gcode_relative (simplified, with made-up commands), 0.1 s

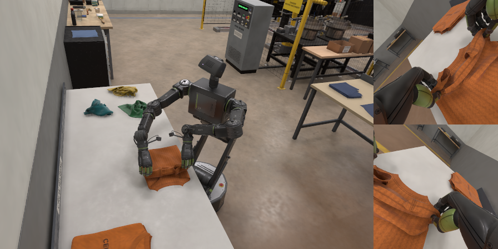R 673 -13 889, 3 5 -100, 57 82 6, 1, tips 17 44 121, 21 60 125, 4 59 124, -12 56 122, -28 58 109. L 489 114 888, 4 3 -100, -80 -60 -5, 3, tips 16 -42 122, 21 -60 125, 4 -60 125, -13 -55 121, -28 -57 109. Base. Camera 1453 711 2001, -69 -43 -58, -58 81 8

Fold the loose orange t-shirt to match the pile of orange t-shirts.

T1 G91 G1 X-1.6 Y-1.9 Z0.6 A0.0 B0.0 C0.0 S0.0
T2 G91 G1 X-1.4 Y-2.1 Z0.1 A0.0 B0.0 C0.0 S0.0
M100 (base) 1.2 1.3 0.0
